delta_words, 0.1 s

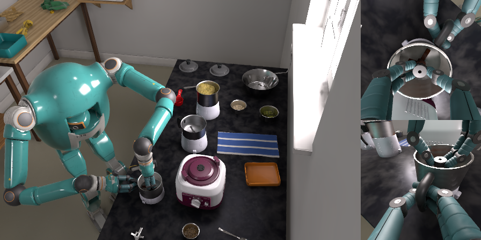R -265 1196 867, 87 41 27, 29 2 -96, 0, tips 0 9 140, 12 -7 143, -12 -6 144. L -201 1162 843, 0 100 0, -26 0 96, 17, tips 0 17 144, 12 -17 146, -12 -17 146. Base. Camera 1244, -4 69 73, 100 6 0

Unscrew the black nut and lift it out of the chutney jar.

R right 0t500505497i500494497m500493496 L up 1 near 1 ccw 27 close 15t500480491i500516494m500516494 B500500500
